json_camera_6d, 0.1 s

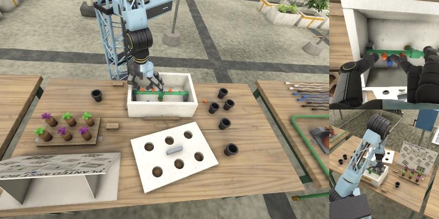R -118 -121 817, -7 55 83, 99 -2 10, 29, tips 0 -26 175, 30 107 170, 0 27 178, -30 107 170. Camera 716, 12 -58 -81
{"arm": {"position": [-0.118, -0.121, 0.817], "rotation": [-0.076, -0.835, 0.545, 0.994, -0.024, 0.103], "gripper": 0.029, "thumb": [0.000, -0.026, 0.175], "index": [0.030, 0.107, 0.170], "middle": [0.000, 0.027, 0.178], "ring": [-0.030, 0.107, 0.170]}}

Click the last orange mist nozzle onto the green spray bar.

{"arm": {"position": [-0.097, -0.138, 0.795], "rotation": [-0.128, -0.834, 0.537, 0.989, -0.067, 0.133], "gripper": 0.040, "thumb": [0.000, -0.033, 0.176], "index": [0.030, 0.123, 0.159], "middle": [0.000, 0.031, 0.178], "ring": [-0.030, 0.122, 0.159]}}
